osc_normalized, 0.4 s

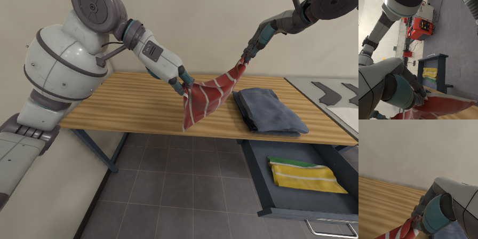R 794 -227 1166, 16 36 -92, 99 -10 13, 0, tips 20 43 154, 31 60 154, 6 63 156. L 587 31 1126, 49 -40 -78, 63 77 0, 0, tips 21 -51 154, 35 -63 155, 5 -63 155. Base. Head 5 45. Camera 235 7 1328, 70 6 -71, 9 -100 0

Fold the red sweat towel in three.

[0.070, 0.008, 0.002, -0.001, -0.022, 0.049, 1.00, 0.000, 0.000, 0.000, 0.000, 0.000, 0.000, 0.000, 0.000, 0.000, -0.005, -0.061, 0.002, 0.004, 0.004, 0.072, 1.00, 0.000, 0.000, 0.000, 0.000, 0.000, 0.000, 0.000, 0.000, 0.000, 0.000, 0.000, 0.000, 0.000, 0.000]
